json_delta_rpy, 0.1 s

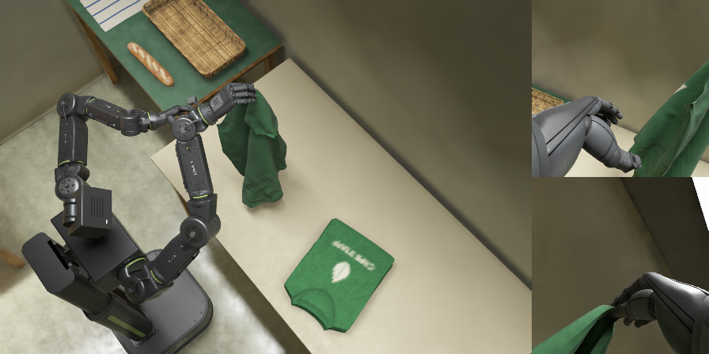R 623 -100 774, 91 -26 -32, 31 -8 95, 0, tips 12 39 105, 19 44 106, 3 43 106, -11 38 103, -23 40 92. L 513 106 436, 42 -82 -38, -90 -42 -8, 60, tips 13 -3 105, 18 -76 106, 4 -76 106, -11 -76 102, -23 -75 92. Base. Camera 181 -775 2030, 23 33 -92, 77 -64 -4

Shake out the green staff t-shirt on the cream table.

{"right": {"position": {"x": 0.6, "y": 1.6, "z": -0.3}}, "left": {"position": {"x": -0.7, "y": -1.3, "z": -3.6}, "rotation": {"roll": -1.5, "pitch": 1.0, "yaw": 0.0}}}
